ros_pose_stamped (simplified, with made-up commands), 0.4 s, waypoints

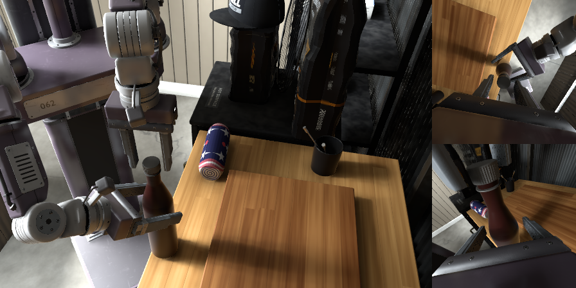R 507 7 165, -13 85 -50, 99 15 0, 96. L 507 0 296, 0 0 -100, -63 -77 0, 55. Camera 1013 -172 818, -62 39 -68, 53 85 0
right_pose: {position: {x: 0.5066, y: 0.0070, z: 0.1649}, orientation: {x: -0.563, y: -0.659, z: -0.325, w: 0.378}}
right_gripper: {position: 0.0962}
left_pose: {position: {x: 0.5070, y: -0.0002, z: 0.2958}, orientation: {x: -0.942, y: 0.336, z: 0.001, w: 0.001}}
left_gripper: {position: 0.0547}

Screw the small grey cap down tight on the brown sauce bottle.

right_pose: {position: {x: 0.5065, y: 0.0075, z: 0.1633}, orientation: {x: -0.563, y: -0.657, z: -0.326, w: 0.380}}
left_pose: {position: {x: 0.5060, y: 0.0003, z: 0.2942}, orientation: {x: -0.942, y: 0.336, z: -0.002, w: 0.001}}
